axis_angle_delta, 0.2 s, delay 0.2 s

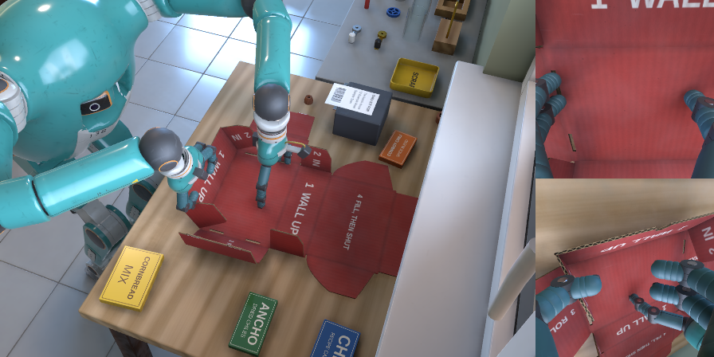R 509 -100 94, -7 43 -90, -16 88 44, 42, tips 0 -29 128, 12 30 130, -12 30 130. L 593 40 17, 1 0 -100, 20 -98 0, 119, tips 0 68 145, 12 -68 146, -12 -67 146. Base. Camera 1011 -631 1000, -34 53 -78, 84 54 0

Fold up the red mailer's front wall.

right position: 0.3 0.0 -0.6; rotation: 0.75 0.17 0.64 0.7; gripper: 4.6; thumb: 0.0 -0.4 0.2; index: 0.0 0.0 0.0; middle: 0.0 -0.1 0.0
left position: -0.2 0.2 -1.8; rotation: -0.58 0.52 -0.63 0.9; gripper: 10.3; thumb: 0.0 -0.3 0.0; index: 0.0 0.3 0.0; middle: 0.0 0.2 0.1
